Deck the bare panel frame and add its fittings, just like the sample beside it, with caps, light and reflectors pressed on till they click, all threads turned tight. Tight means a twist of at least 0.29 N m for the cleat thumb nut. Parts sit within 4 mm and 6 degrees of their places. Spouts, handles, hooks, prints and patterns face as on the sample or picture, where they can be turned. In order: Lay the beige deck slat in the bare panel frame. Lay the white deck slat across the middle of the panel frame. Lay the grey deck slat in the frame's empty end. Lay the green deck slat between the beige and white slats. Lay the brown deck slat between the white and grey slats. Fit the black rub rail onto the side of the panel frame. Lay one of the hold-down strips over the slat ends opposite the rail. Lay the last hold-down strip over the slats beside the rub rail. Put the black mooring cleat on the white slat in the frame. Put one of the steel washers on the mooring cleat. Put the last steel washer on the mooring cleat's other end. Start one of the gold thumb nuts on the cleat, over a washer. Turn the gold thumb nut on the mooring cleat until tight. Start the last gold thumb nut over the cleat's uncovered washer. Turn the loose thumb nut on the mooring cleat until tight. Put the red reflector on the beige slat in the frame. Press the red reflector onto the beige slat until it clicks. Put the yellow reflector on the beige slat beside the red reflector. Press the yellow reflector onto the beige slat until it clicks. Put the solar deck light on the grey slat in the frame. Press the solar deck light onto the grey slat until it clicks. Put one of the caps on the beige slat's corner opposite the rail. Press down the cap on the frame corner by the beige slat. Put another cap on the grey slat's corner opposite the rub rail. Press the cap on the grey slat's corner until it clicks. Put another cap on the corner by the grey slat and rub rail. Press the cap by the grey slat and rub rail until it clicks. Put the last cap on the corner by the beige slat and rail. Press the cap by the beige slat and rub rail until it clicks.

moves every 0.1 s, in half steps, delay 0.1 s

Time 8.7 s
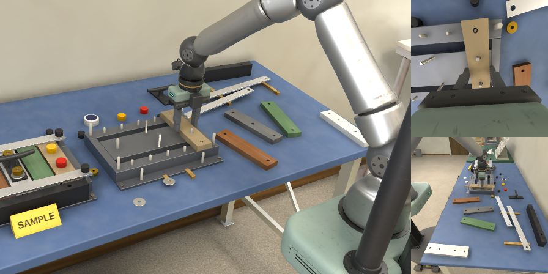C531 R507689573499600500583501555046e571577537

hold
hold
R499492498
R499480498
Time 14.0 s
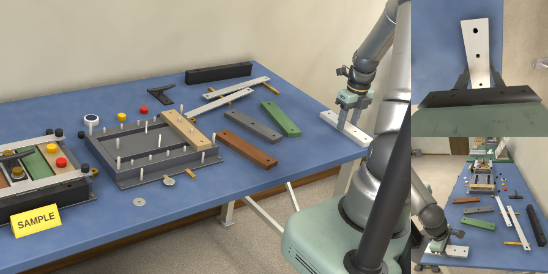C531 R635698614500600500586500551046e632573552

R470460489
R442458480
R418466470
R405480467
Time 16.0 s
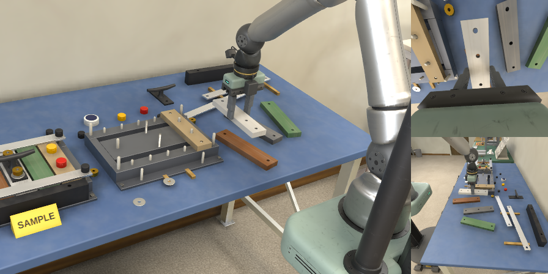C531 R538678578501600501585499553046e590564531

R401486465
R400488463498498501500
R400486463
R401486465
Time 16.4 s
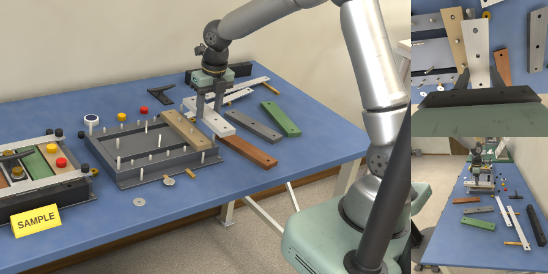C531 R516675570501600500584499554046e579568531

R400486463
R401490465
R408498467500498500500
R421508472
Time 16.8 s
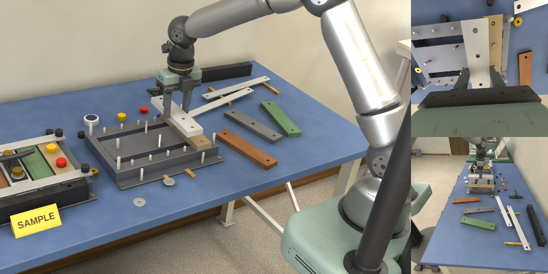C531 R495673562501600500584499554046e567575530

R451520483
R481526494
R496516498
R500504500
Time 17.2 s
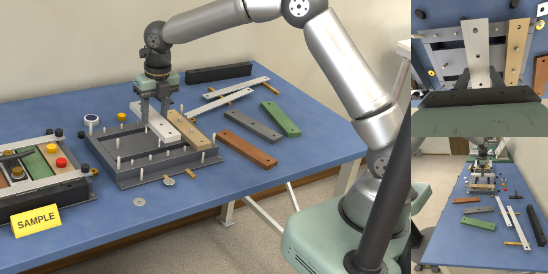C531 R485677559501600500584499555046e561580530

hold
hold
hold
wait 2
R500506500
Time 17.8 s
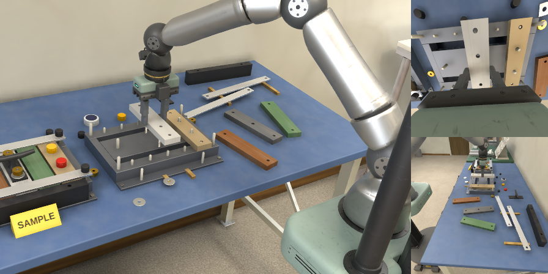C531 R485677559501600500584499555046e562580530

R500510500
R500514500
R500514500
R500516500
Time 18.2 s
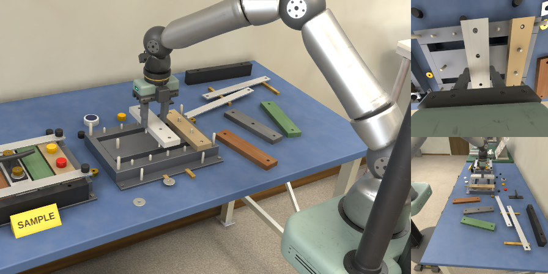C531 R485680559501600500584499555046e561581530

R500518500
R500520500e497508510
R500520500
R500518500501500502500
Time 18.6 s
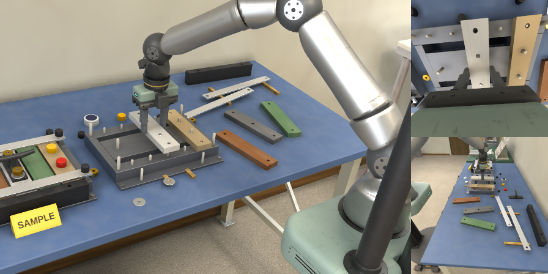C531 R485685559501600500584499555046e560583532

R499518498
R500518500
R500516500
R500508500
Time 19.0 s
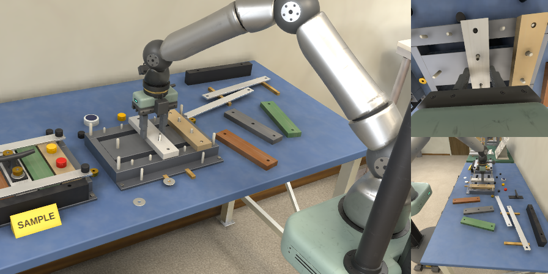C531 R485689559500600501584499555046e559584532

hold
hold
R500500500
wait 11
R500500500500500500510
R500500500500500500509
hold
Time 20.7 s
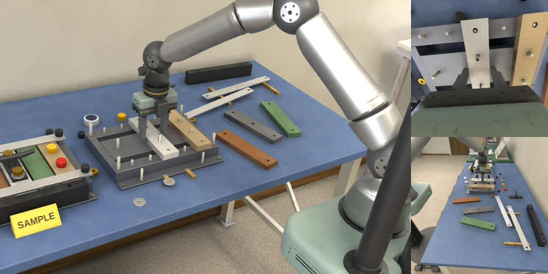C531 R485689559500600501584500555055e559584532

hold
R500498500
R500490500
R504478502
R525470514500498500500
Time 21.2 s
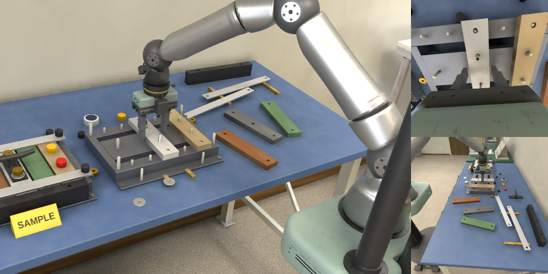C531 R486686559500600501584499555055e560583532

R550470528500496500500
R571482541500494500500
R584498549500494500500
R589506552500494500500
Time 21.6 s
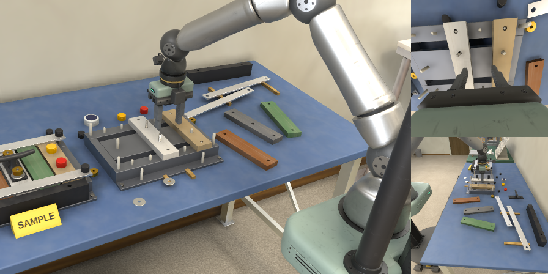C531 R500683568500600501581500558055e569576534

R590506554499494498503
R589504552499492498500
R590506551500492500500
R589506552500494500500
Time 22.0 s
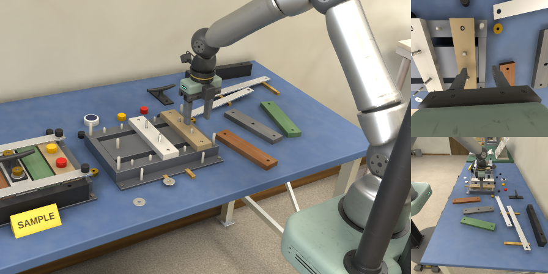C531 R520684579500600501578500562058e580572538

R590506554500494500500
R590506554500494500500
R590506551500494500500
R589506552500492500500
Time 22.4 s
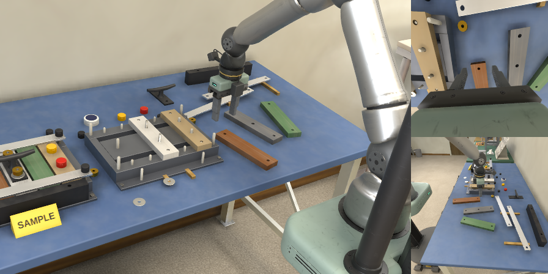C531 R539685591499600500575500566058e591570542

R589506552500492500500
R581514548502494499500
R569526539500496497500
R545532525e521516527
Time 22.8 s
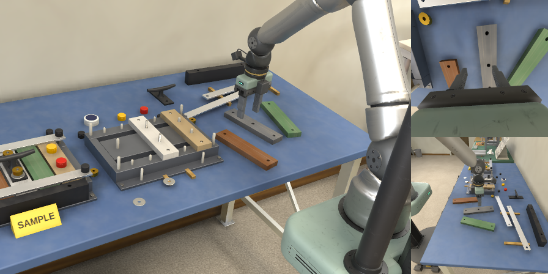C531 R557689602500600501572500570058e598571547

R517530510500498500500e511514522
R502518503e500508510
hold
hold
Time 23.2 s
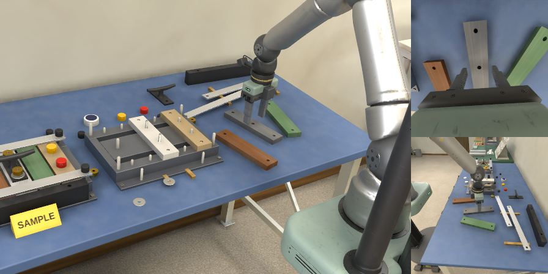C531 R559693603500600501571500570058e600573550

hold
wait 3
R502510499
R502522499
R500526500
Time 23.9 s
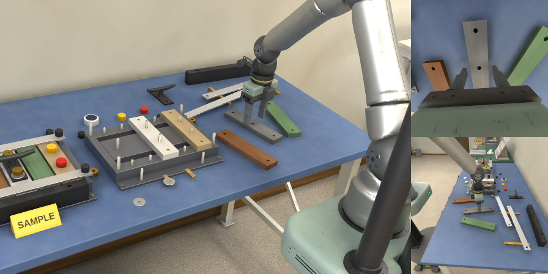C531 R559695603500600500571500570058e599574551

R500522500
R500512500
R500504500
hold
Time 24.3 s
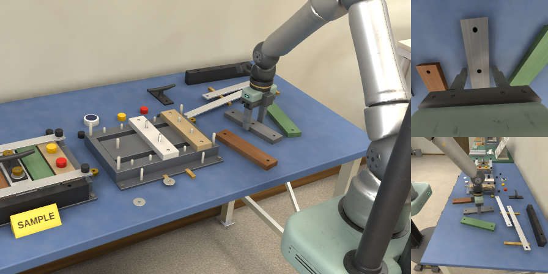C531 R559698603500600500571500570058e598575552

R500500500498500501475
hold
hold
hold
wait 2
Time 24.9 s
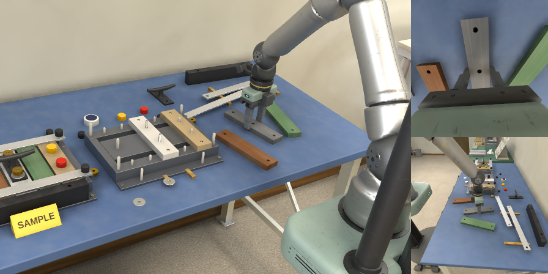C531 R559698603500600500571500570046e599575553

R500486500
R499468498
R496442498
R489422495500502500500
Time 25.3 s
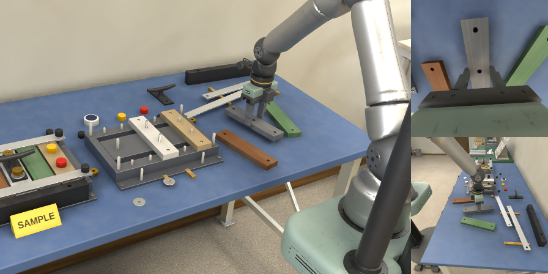C531 R559691603500600500571501570046e600572549

R467420482
R441434466500504500500
R423462454
R414484448500504500500
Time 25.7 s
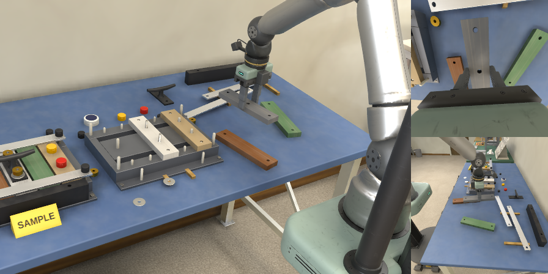C531 R548678596500600500573500569046e597567541

R410494446500506500500
R410496446500506500500
R411496448500506500500
R410496446500506500500
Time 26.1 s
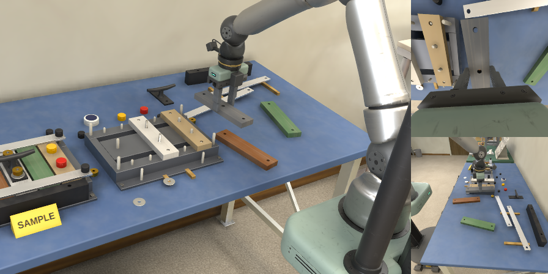C531 R528677584500600500576500565046e587568537

R410494446
R410496446500504500500
R410496446498506501500
R410496446500506503500
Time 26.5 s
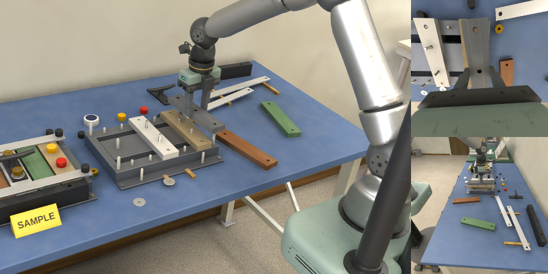C531 R508676572500600500579500562046e577572534

R411494448501504502500
R410494446500504500500
R410496446500506500500e449532490
R410496446500506500500
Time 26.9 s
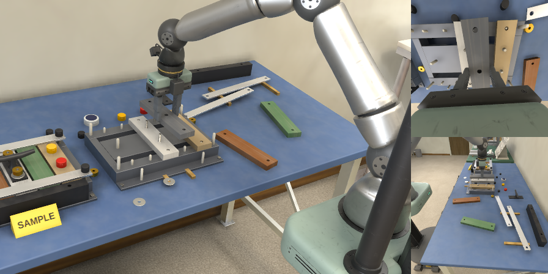C531 R488675560500600500581500559046e565578531

R410494446500504500500
R413496447501504502500
R421508451500506503500
R432518460
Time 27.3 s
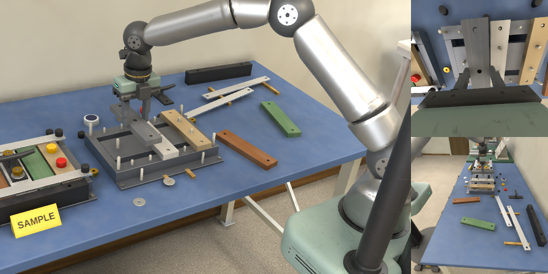C531 R470675548500600500583500555046e553587527

R458526476500502500500
R483526490
R497514500
R500504500
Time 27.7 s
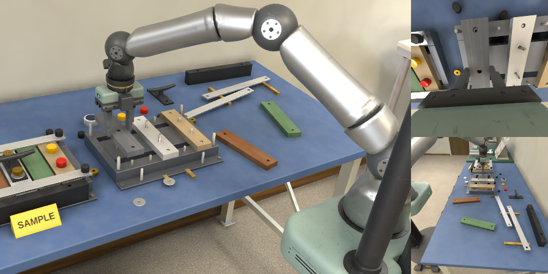C531 R464680545500600500584500555046e548592525

hold
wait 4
R500502500
R500508500
R500512500
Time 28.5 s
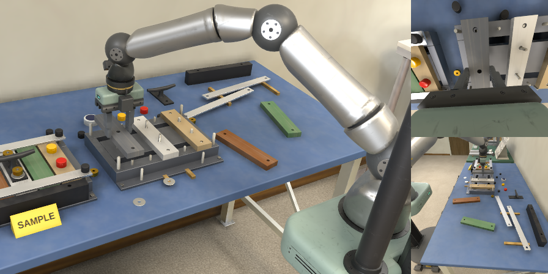C531 R464681545500600500584500555046e547593525

R500512500
R500514500
R500518500
R500518500
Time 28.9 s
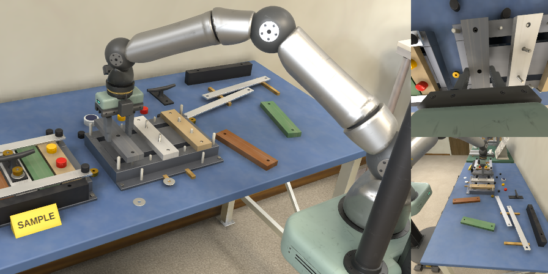C531 R464685544500600500584500555046e547594526

R500516500
R500516500
R500514500
hold
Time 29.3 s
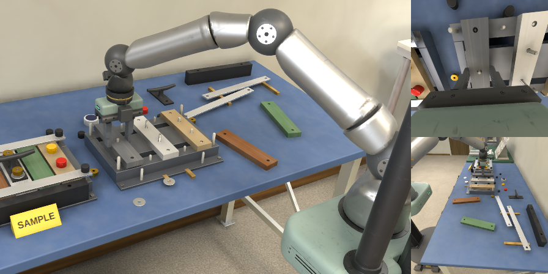C531 R464689545500600500584500555046e546595526

hold
hold
R500500500500500500510
R500500500500500500509
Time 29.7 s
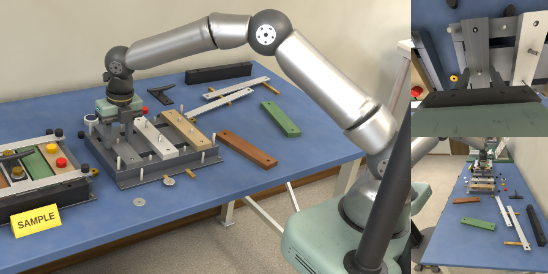C531 R464689545500600500584500555056e546595526

hold
hold
R500494500
R500480500
R512460506
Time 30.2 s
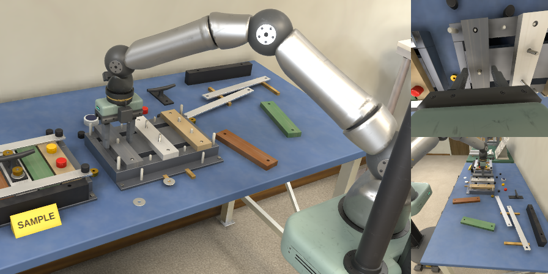C531 R464687544500600500584500555055e546595526

R534446517500502500500
R559454531500504500500
R581480545500504500500
R594500553500504500500
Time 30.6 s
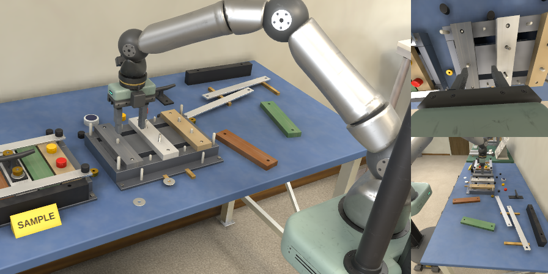C531 R476679551499600500585500553055e556584528

R597506554500506500500
R596506552499506498500
R596506552499506498500
R597506554500506500500e557470521
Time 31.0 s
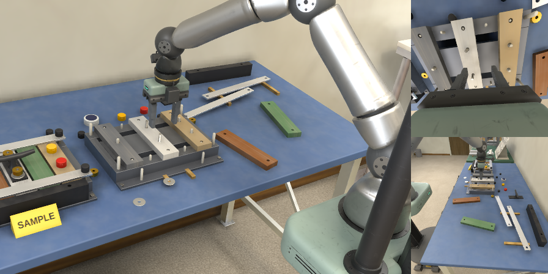C531 R497680563499600500587501549055e569575532

R596506552500506500500e556474519
R596506552500504500503
R596506552500504497500
R595506555500506497500
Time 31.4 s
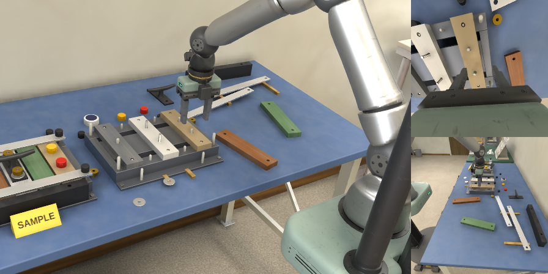C531 R518681575499600500589500546058e580570535

R594506553500506500500
R596506552500506500500
R599506552500506500500
R597506554500506500500
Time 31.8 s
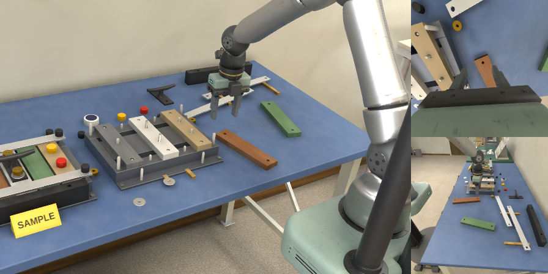C531 R539683587499600500591501542058e590567538

R596506552499506498500
R594508553499506498500
R597506554
R597506554502504499500
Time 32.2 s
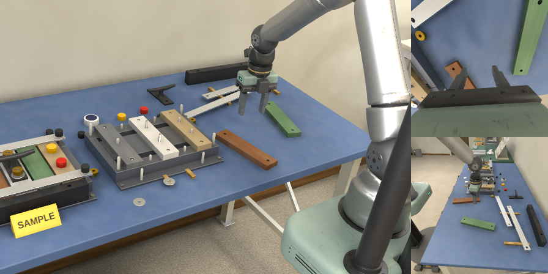C531 R560684599500600500592501538058e599567542

R596506552502506499500
R590512551500506500500
R584520546500506500500e539516531
R562528535
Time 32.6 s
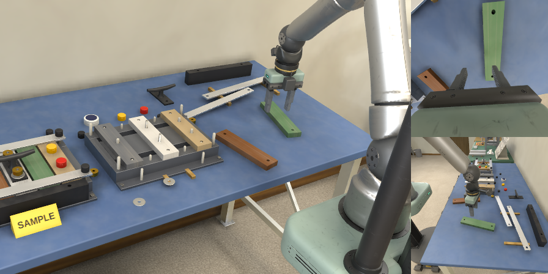C531 R580687610500600500594500534058e608569547

R532532517
R508526504
R503512500
hold
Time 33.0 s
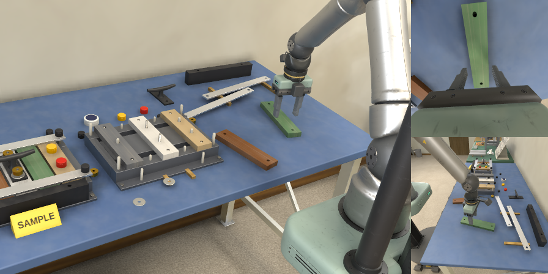C531 R585692613500600500594500534058e609572551

hold
hold
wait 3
R500510500
R500520500
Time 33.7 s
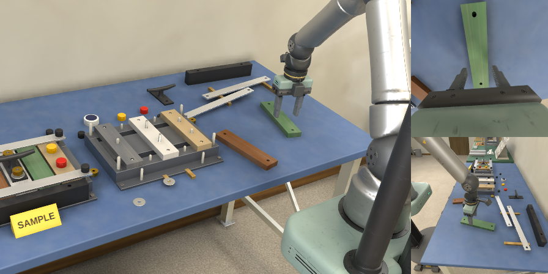C531 R585693613500600500594500534058e609572551

R500524500500502500500
R499522498
R499514498
R498504501
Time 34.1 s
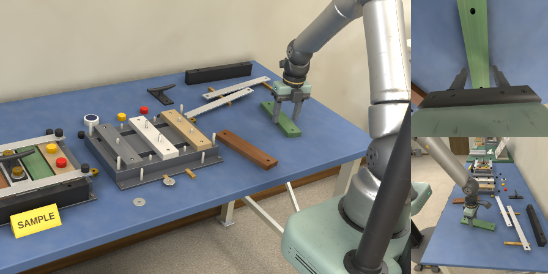C531 R585697612500600500594500533058e608574553

hold
R500500500500500500475
hold
hold
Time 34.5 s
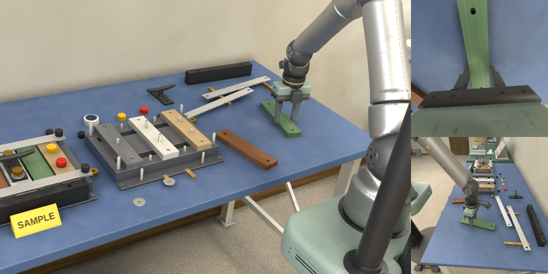C531 R584697612500600500594500533046e608574553

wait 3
R500484500
R496466498
R480446490500498500500
R458436476500496500500
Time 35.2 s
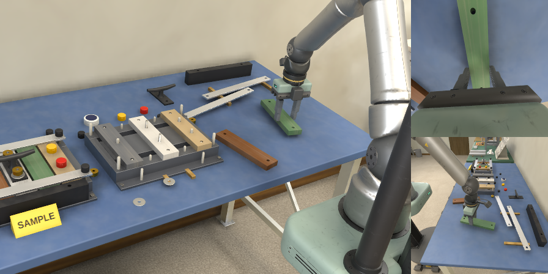C531 R584692612500600500594500533046e608571550

R435450460500494500500
R417472449500492500500
R406484444500492500500
R405484442500492500500
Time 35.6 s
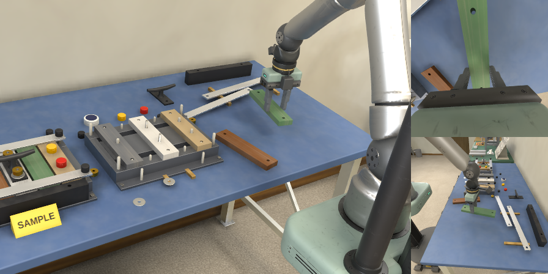C531 R568683602500600500593500538046e602566542

R406484444500492500500
R406484444500494500500
R405484442500494500500
R405484442501492502500
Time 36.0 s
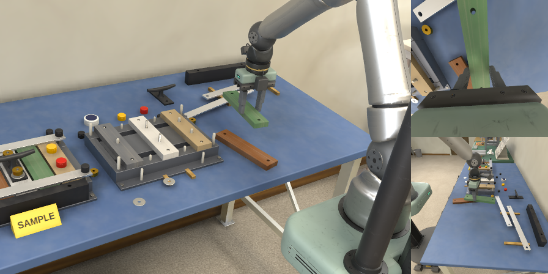C531 R548680590501600500591499542046e594565536

R406484444501492502500
R408484443498492501500
R406486444498492501500
R406486444500492500500e463512492
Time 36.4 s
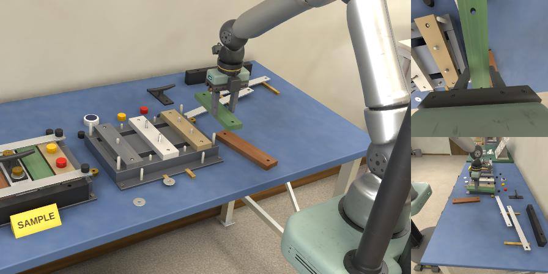C531 R527676577500600500588500548046e585566532

R406484444501492502500
R409488445501494502500
R421510451500494500500
R435532460500494500500
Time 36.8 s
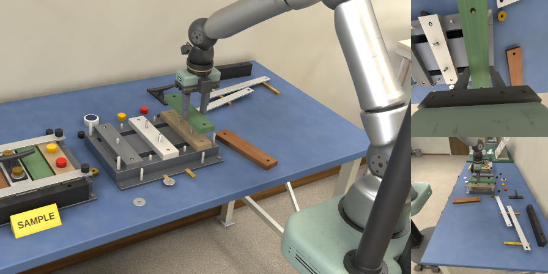C531 R507674564500600500585500553046e576570531

R461540479
R485532493
R500518500
hold
